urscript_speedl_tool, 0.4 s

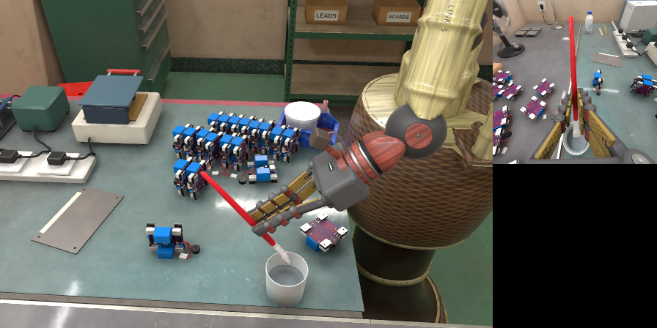R 28 517 474, -77 63 -5, -7 0 100, 10. Camera 722, 0 64 77, 100 0 0

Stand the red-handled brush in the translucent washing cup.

speedl(in_tool([-0.104, -0.003, 0.051, 0.00, 0.00, 0.00]), a=5)
rq_move(255)
